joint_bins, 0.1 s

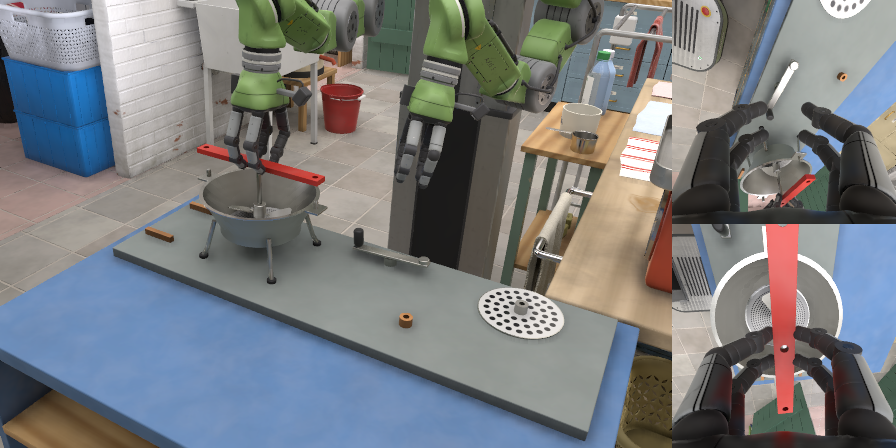R joints -10 -5 84 35 51 -137 62, 553 -122 186, 10 0 -99, 99 -1 10, 17, tips 18 -16 145, 18 17 145, -18 16 145, -18 -17 146. L joints -15 -36 72 90 125 142 -15, 441 103 179, 29 -7 -96, 87 44 23, 37, tips 19 27 147, 18 -26 147, -18 -26 146, -18 26 146. Torso joints 788. Base. Camera 1320 433 595, -77 -41 -48, -49 87 4

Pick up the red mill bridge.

128 128 127 129 127 130 127 5 128 128 128 128 128 128 128 128 128 128 128 128 128 128 128 128 128 128 128 75 128 128 128 128 128 128 128 128 128 128 128 128 128 128 128 128
